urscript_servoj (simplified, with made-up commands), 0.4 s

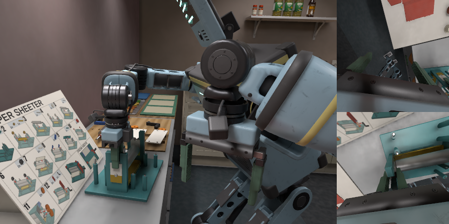R joints 125 1 -95 80 -84 86 103, 489 69 115, 0 0 -100, -40 -92 0, 20. L joints 148 89 -91 127 -72 112 -93, 329 418 240, 0 0 -100, 70 -71 -1, 110. Torso joints 377. Base. Camera 506 747 471, -24 -93 -27, -97 24 3
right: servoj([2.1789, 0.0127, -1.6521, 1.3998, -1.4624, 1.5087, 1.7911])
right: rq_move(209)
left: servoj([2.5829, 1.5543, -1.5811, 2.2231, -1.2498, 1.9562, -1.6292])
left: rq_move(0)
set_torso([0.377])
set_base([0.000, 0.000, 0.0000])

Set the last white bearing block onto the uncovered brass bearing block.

right: rq_move(174)
set_base([0.000, 0.000, 0.0001])
